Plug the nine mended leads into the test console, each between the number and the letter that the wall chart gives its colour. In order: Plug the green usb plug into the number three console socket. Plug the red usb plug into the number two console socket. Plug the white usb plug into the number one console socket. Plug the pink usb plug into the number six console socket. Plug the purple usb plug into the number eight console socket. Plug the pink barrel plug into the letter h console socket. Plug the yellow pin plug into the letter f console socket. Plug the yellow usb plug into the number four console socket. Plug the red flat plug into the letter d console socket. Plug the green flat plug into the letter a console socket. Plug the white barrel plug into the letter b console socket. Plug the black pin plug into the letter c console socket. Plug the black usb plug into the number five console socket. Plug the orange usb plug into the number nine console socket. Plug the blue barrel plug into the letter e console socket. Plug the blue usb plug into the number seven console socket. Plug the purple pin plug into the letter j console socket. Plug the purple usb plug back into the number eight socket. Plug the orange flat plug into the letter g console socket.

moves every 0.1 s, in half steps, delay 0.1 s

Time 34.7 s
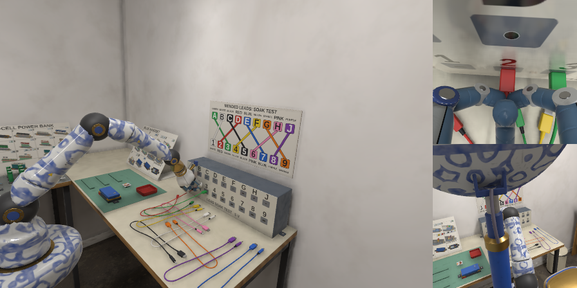C513 R479624512537582544540529413009t500492631i507507631m518490595e401534439

Rt500493500i508505505
Rt500493501i508504505
Rt500493501i509502505
R505498502t500492503i512499505
Rt500490505i512498504
Rt500488506i507499503
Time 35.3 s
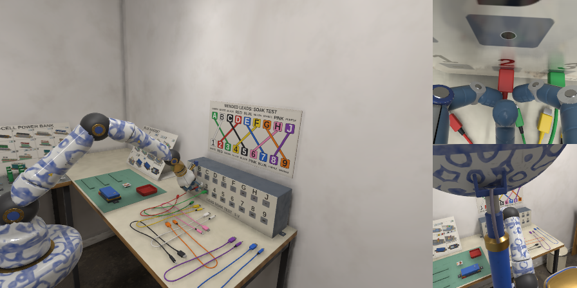C513 R479624512537582544540529413020t500487630i518509637m518490595e401534439

Rt500487507i500502502
Rt500485508i496503502
Rt500485508i496503502
Rt500496503i496500501
Rt500504500i496498501
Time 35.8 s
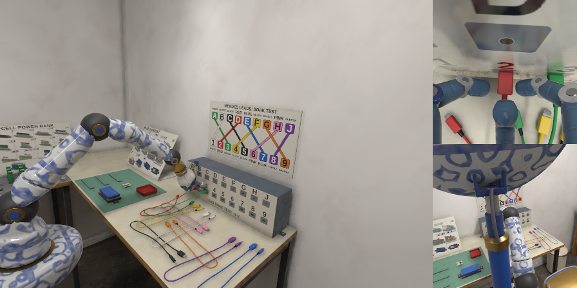C513 R480624512537582544539529413033t500469638i519512640m518490595e401535439

Rt500507499i497498501
R497498499t500500497i494496492m491505518
R489492487t500501494m470517537
R477484472t500505495
R464478454498500501500t500509498
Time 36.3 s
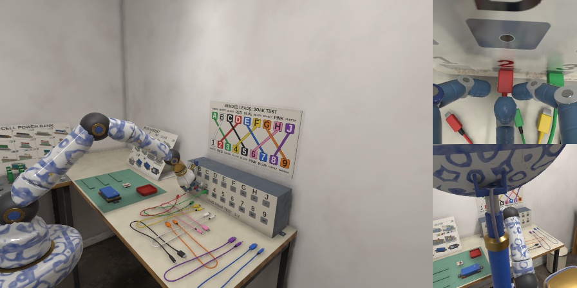C513 R478623510537582544539529413014t500474634i513508635m504498620e399532437

R462476437495502504500t500503499
R477480421488502509500t500504500
R497486412483504513500m499500501
R525498414478504517500t500506498i496497497m504498498
R551508419475506520500t500503500i500500499m500500501
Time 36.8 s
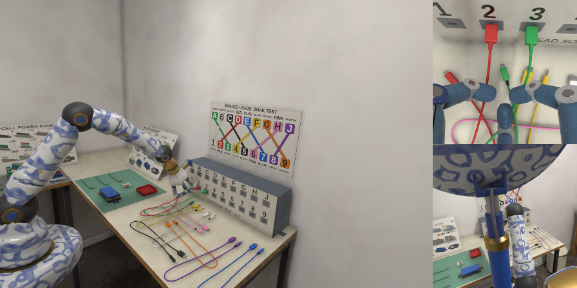C513 R472618491533587536536524410014t500482633i512507633m488507632e393525429

R568518425475506520500t500502499i498499499m502499499
R568520432477506519500t500504498i495497497m505497497
R556522445480504516500t500501500i500500501m499500500
R541524461485504512500t500501501i503501501m497501501
R525522476491504505500i504502502
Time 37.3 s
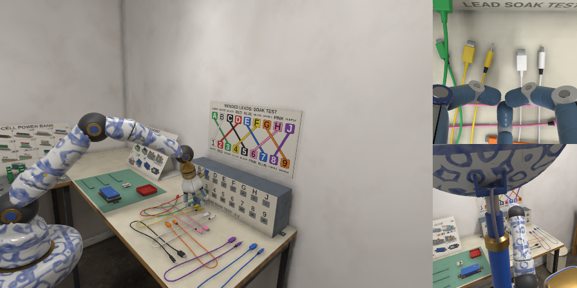C513 R488624473518597516529511405006t500487631i508505631m491505631e407537432

R514518486494502502500
R505510496m499501501
R502504499500500500500
R500500500
hold
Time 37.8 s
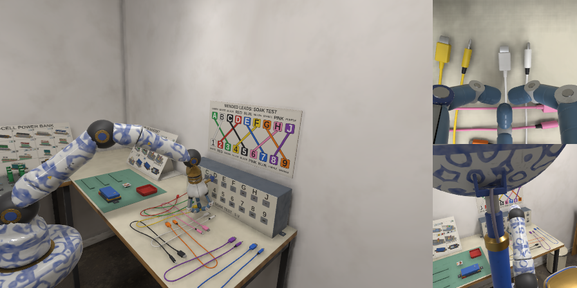C513 R490627470516598513527508404011t500486632i511506632m488507632e409539433

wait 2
Rm507496501
Rm512493489
Rm512493489
Rm512493488
Rm510494487
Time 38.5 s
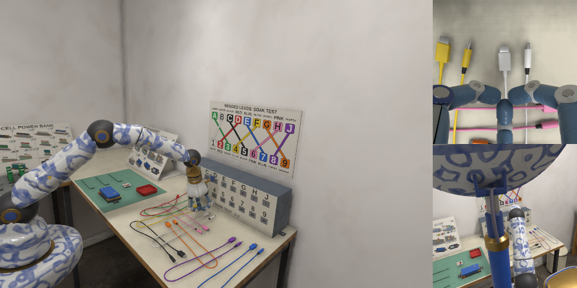C513 R490627470516598513527508404003t500486632i512506632m499500624e409539433

Rm509495487
Rm509495486
Rm507496486
Rm507496487
Rm506497489
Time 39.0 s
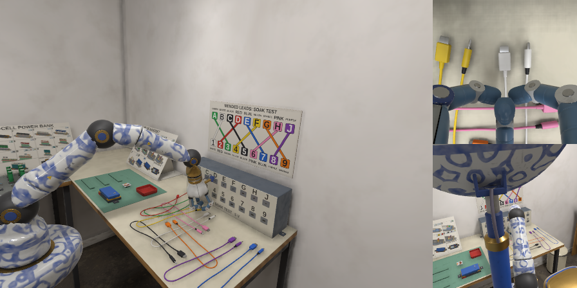C513 R490627470516598513527508404012t500486632i512506632m512493604e409539433

hold
hold
R507522506500496500500m501499498e514512497
R512542510500492500500
R509542507
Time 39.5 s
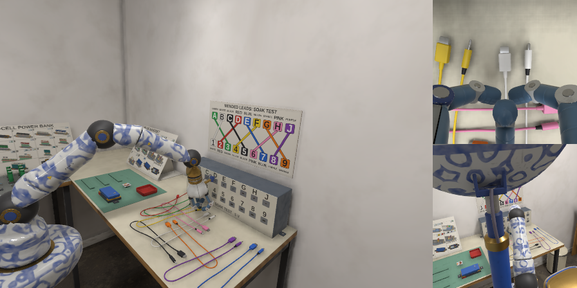C513 R491630471516598513529508405015t500486632i512506632m517490596e412542433

R501530502
R499520498
R500516500
R503508503
R504504505
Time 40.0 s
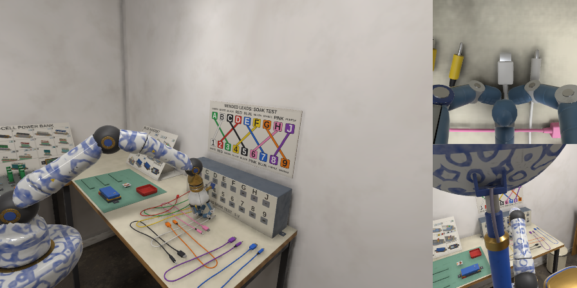C513 R492637472516598514531508405015t500486632i512506632m517490596e414544434

R504502505
R504500505
R503502503
R503506501
R500506500
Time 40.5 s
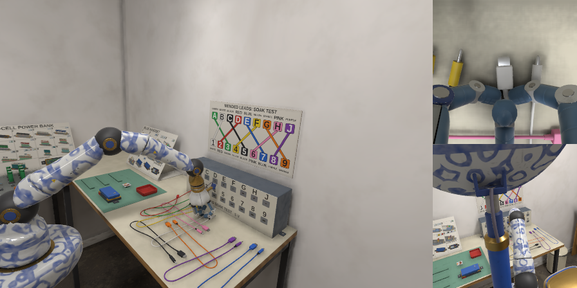C513 R493637473516598514531508405015t500487632i512506632m517490596e414545435

hold
hold
R500504500t500502501i498500501m490506524
R501502502t500504501i496498501m479512537
Rt500504501
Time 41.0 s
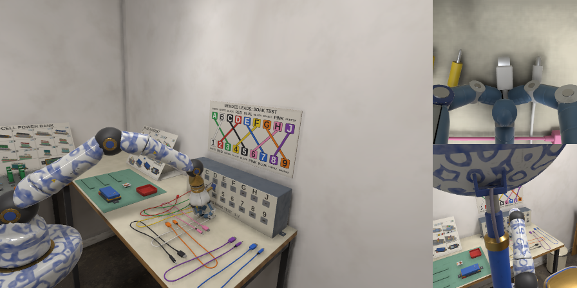C513 R493637473516598514531508405012t500488632i511506632m514491607e414545435

R503502501t500505500i496498500
R503504501t500505500i495497500
R503506501t500506499i495496499
Rt500504496i495495495m495502507
Rt500505496i494494494m496501507
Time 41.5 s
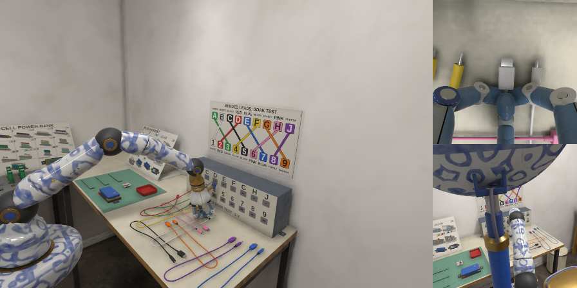C513 R494637474516598514531508405001t500491635i507507635m506498623e414546435

Rt500506495i493494493m497500506
Rt500507496i493493494m497501506
R500506500t500507495i492493493
Rm505496492
hold
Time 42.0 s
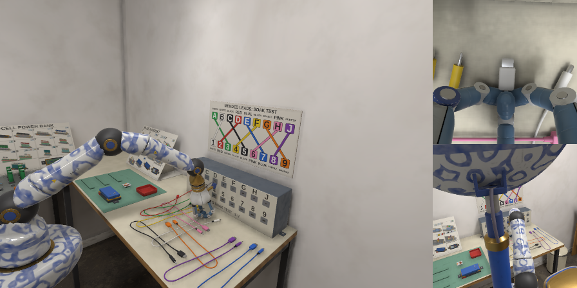C513 R494637474516598514531508405002t500491633i507506634m508496622e414546435

Rm505496492
Ri494493495m505497491
Rt500506497m505497492
Rm504497492
Rm504498492
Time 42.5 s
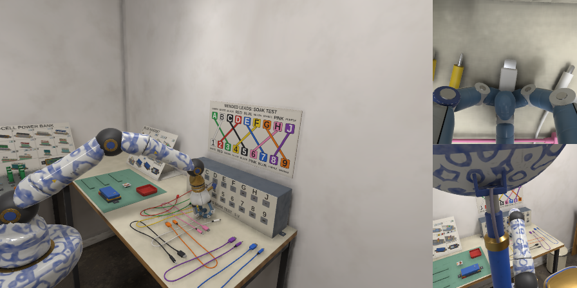C513 R494637474516598514531508405007t500492633i506506632m516491609e415546435

Ri495493496
hold
hold
R499486498
R496468500
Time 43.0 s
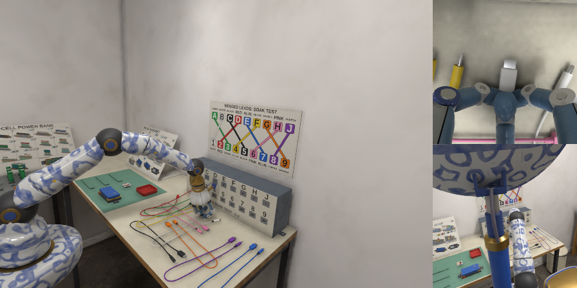C513 R494637474516598514531508405009t500492633i506506633m519489603e414545435

R482448503503498497500
R464438507506496493500
R444446523512496491500
R432464540515494490500
R428480554517494487500
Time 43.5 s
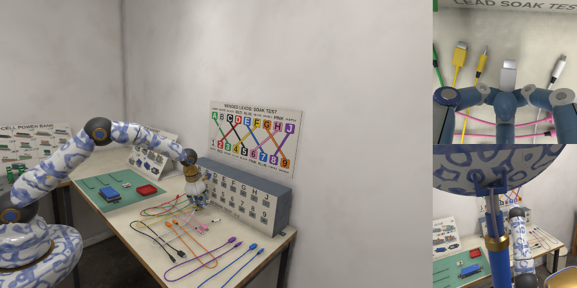C513 R485624477521596520534513407009t500492633i506506633m519489603e402532431

R431490560517494487500m499500496
R432498564517494489500
R433500566517494489500
R437504571519492489500m499500496
R446508573517492489500
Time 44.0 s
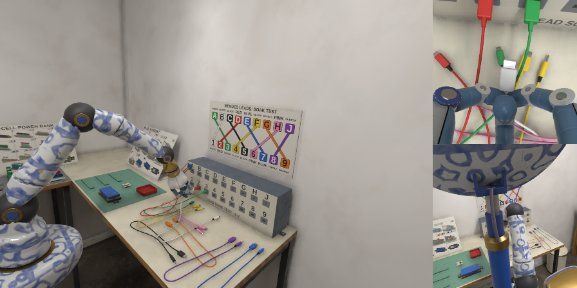C513 R467622495530588537541523412009t500492633i506506633m518489599e391524431

R472516579515494490500
R493524579512496493500
R509524565509498497500
R517520545
R515514529
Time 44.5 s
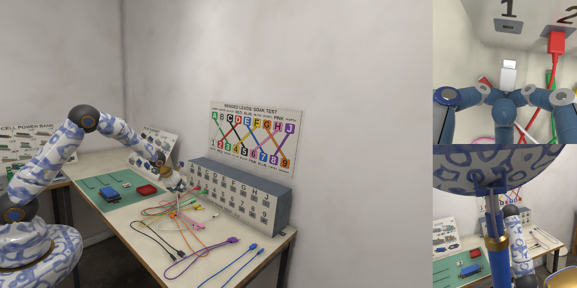C513 R463627514534581547546529416009t500492633i506506633m518489596e395530438

R511510519501500497500
R507504512
R505502507502500499500
hold
hold
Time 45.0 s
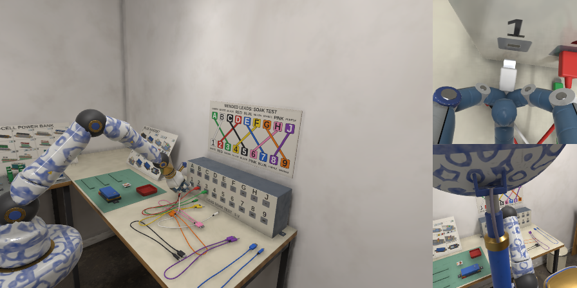C513 R465629518534581548546530417009t500492633i506506633m518489596e397532441

hold
hold
R506500504
R509500507
R507500508
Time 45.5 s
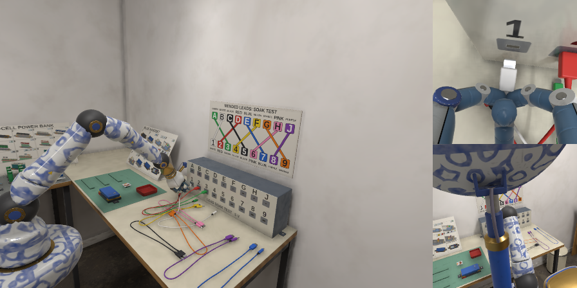C513 R466629518534581548547530417009t500492633i506506633m518489596e397533441

R507498506
R507498506
R506500504
R504496505
R504494505
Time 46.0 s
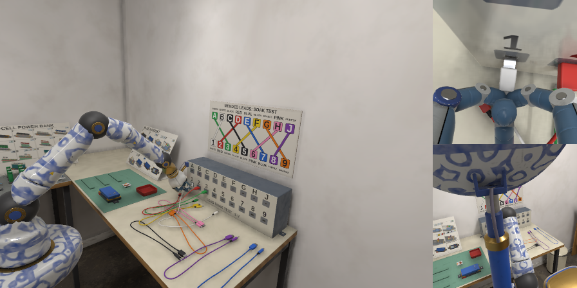C513 R468629520534581548547530417009t500492633i506506633m518489596e398534442

R503492503
R503490501
R501488502
R501488502
R503488503498500501500
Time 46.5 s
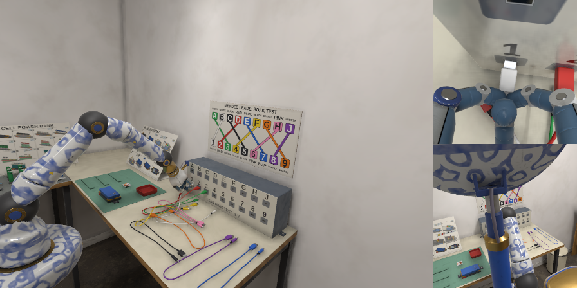C513 R468627520534581548546530417008t500492633i505507633m518489596e397533442

R505486502e499500498
R506484504498500501500e501500497
R506484504t500505497i497492497
R506488504
hold
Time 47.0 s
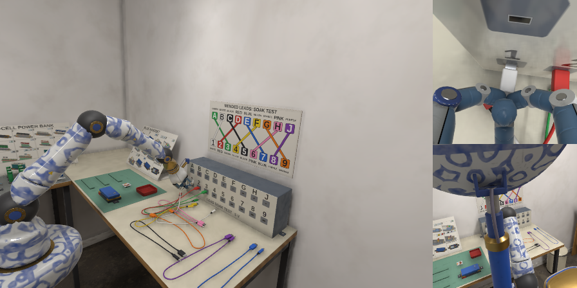C513 R467624520533582546546529416008t500492634i504507632m518489596e396533442

hold
hold
hold
hold
hold
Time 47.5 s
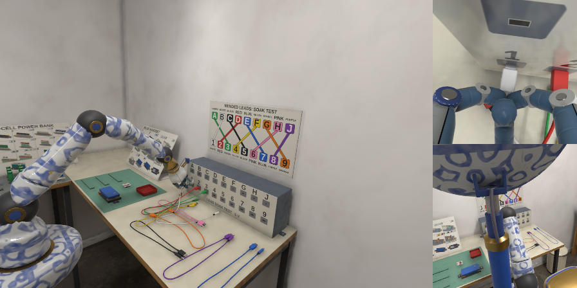C513 R467624520533582546546529416008t500492634i504507632m518489596e396533442

hold
hold
hold
hold
R511496507
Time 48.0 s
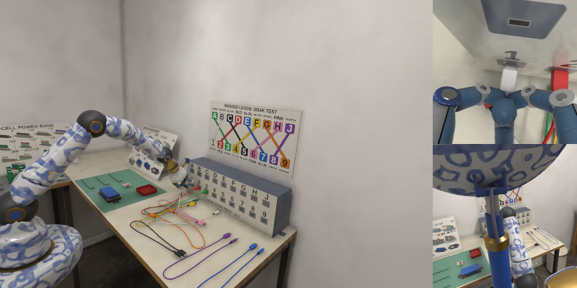C513 R467624520533582546546529416008t500492634i504507632m518489596e396533442

R514496510
R517494511
R520492514
R518496513
R519494510
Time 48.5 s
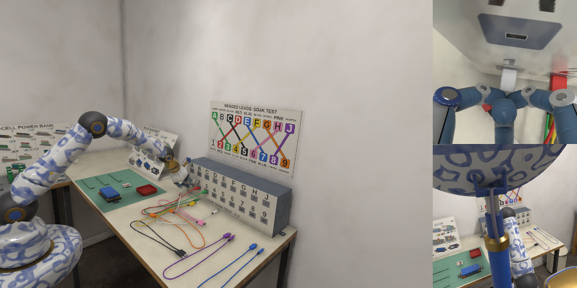C513 R469624522533582546547529416008t500493633i505507632m518489596e397534443

R519496510
hold
R512496504
R506496500t500503499
R506498500
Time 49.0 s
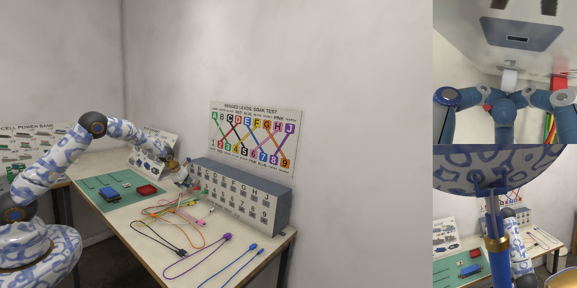C513 R469624521533582547547529416008t500493633i505507632m518489596e397533442

hold
hold
Rt500501499i499496499
Rt500494499i506503501
Rt500494500i509502505
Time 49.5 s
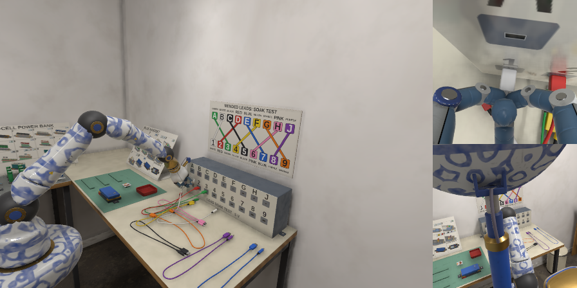C513 R469624521533582547546529416009t500492634i505507632m518489596e397533442

Rt500494500i511500505
R503498503t500494500i512499505
Rt500494500i512499504
Rt500493501i512499505
Rt500492502i512499504
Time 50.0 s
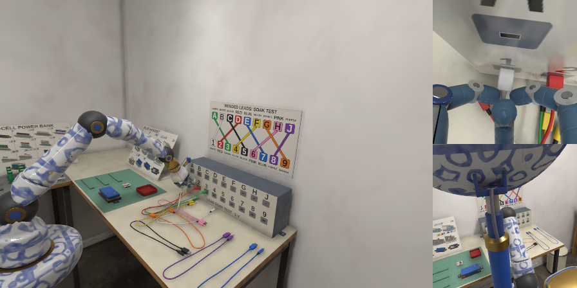C513 R469624521534582547546529416018t500484632i511510635m518489596e397533442

Rt500494505i501502503
Rt500490507i497504502
Rt500497503i495501501
Rt500500501i497499501
Ri498498501
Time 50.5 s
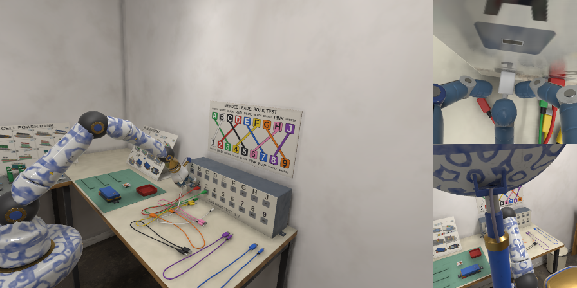C513 R469623522534582547546529416028t500475637i516511640m518489596e397533443

Ri499498502
Ri498497501
Ri497496501
Ri498496501
Ri499496501
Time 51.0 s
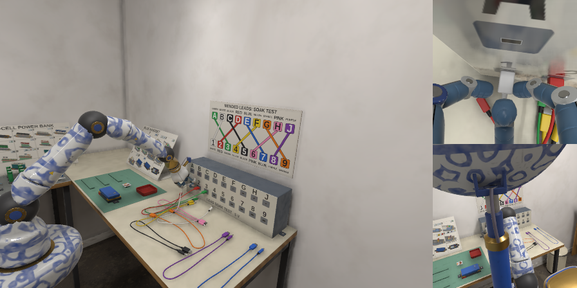C513 R469623521534582547546529416025t500477637i515509642m518489596e397533443

Ri501498502
Ri504500502
Ri508502503
Ri510504503
Ri510505503
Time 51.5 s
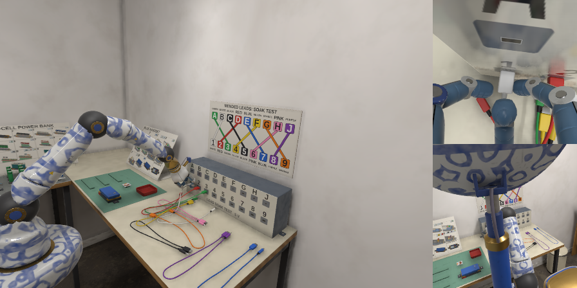C513 R469623522534582547546529416028t500477637i519510646m518489596e397533443

Ri503503501
Ri497500500
Ri495498499
Ri495498499
hold
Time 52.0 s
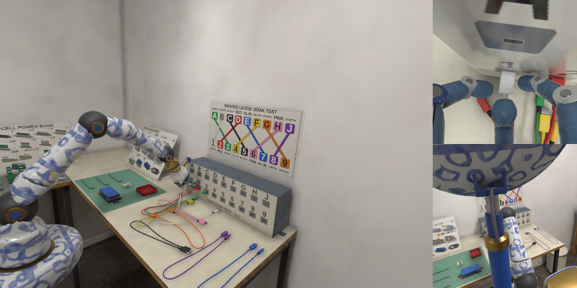C513 R469624522534582547546529416030t500477637i522512647m518489596e397533443

hold
hold
hold
hold
hold
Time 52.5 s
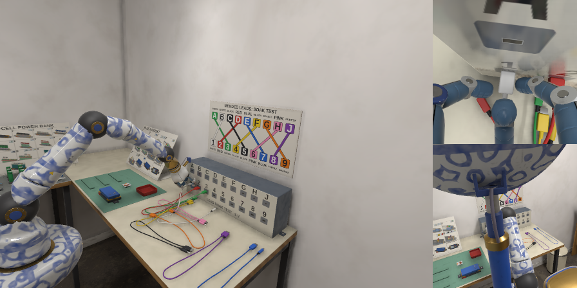C513 R469623522534582547546529416029t500477637i520511647m518489596e397533443

hold
hold
hold
hold
hold
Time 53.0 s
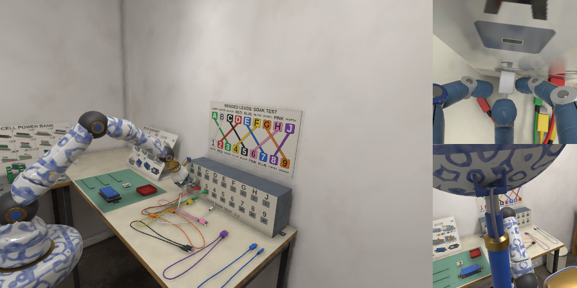C513 R469623522534582547546529416029t500477637i520511647m518489596e397533443

hold
hold
hold
hold
hold
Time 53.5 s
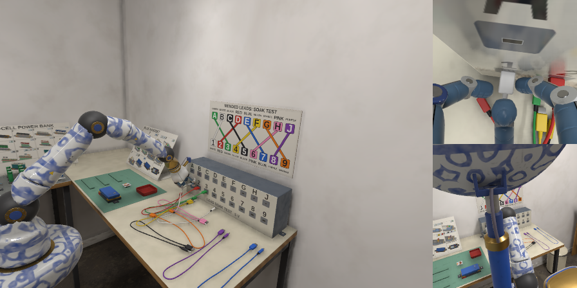C513 R469623522534582547546529416029t500477637i520511647m518489596e397533443

hold
hold
hold
hold
hold
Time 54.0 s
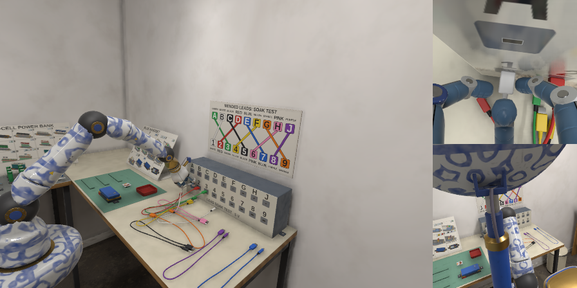C513 R469623522534582547546529416029t500477637i520511647m518489596e397533443

hold
hold
hold
hold
hold
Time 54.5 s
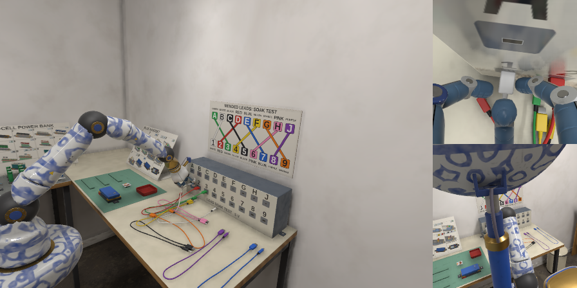C513 R469623522534582547546529416029t500477637i520511647m518489596e397533443

hold
hold
hold
hold
hold
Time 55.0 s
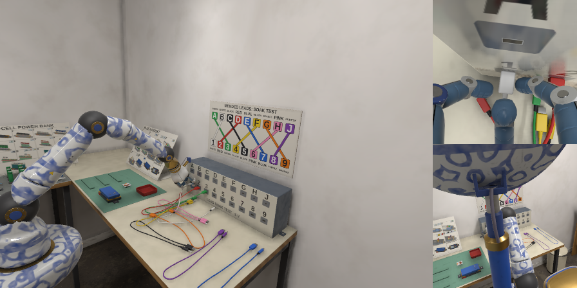C513 R469623522534582547546529416029t500477637i520511647m518489596e397533443

hold
hold
hold
hold
hold
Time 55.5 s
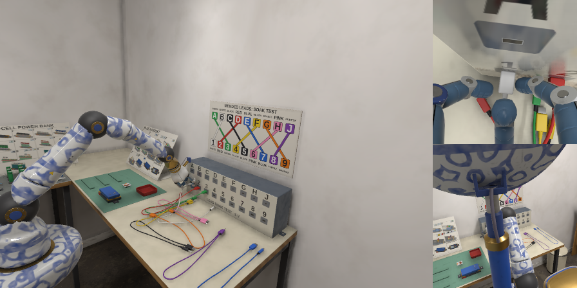C513 R469623522534582547546529416029t500477637i520511647m518489596e397533443

hold
hold
hold
hold
hold
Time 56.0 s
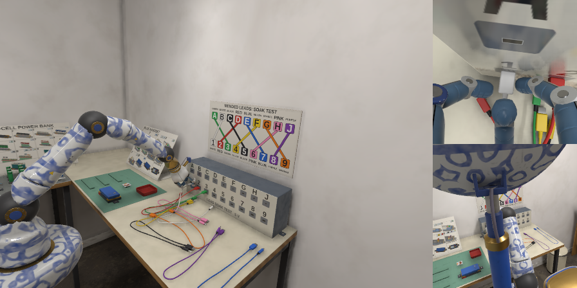C513 R469623522534582547546529416029t500477637i520511647m518489596e397533443

hold
hold
hold
hold
hold
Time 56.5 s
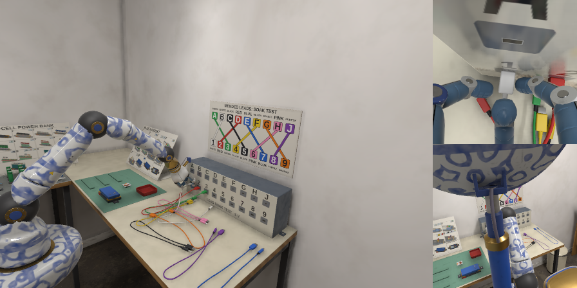C513 R469623522534582547546529416029t500477637i520511647m518489596e397533443

hold
hold
hold
hold
hold
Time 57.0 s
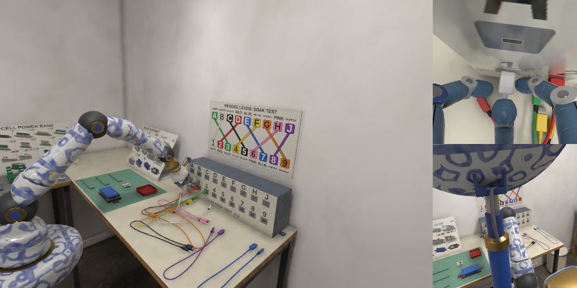C513 R469623522534582547546529416029t500477637i520511647m518489596e397533443

hold
hold
hold
hold
hold
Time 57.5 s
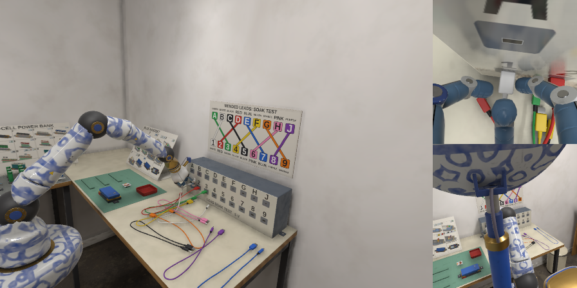C513 R469623522534582547546529416029t500477637i520511647m518489596e397533443

hold
hold
hold
hold
hold
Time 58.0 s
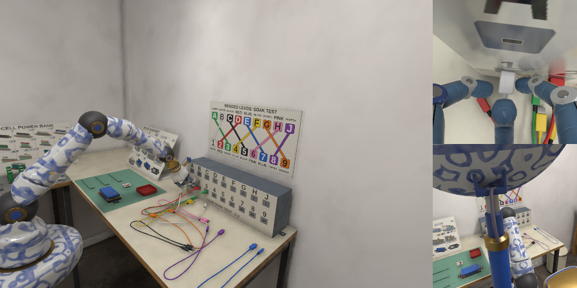C513 R469623522534582547546529416029t500477637i520511647m518489596e397533443

hold
hold
hold
hold
hold
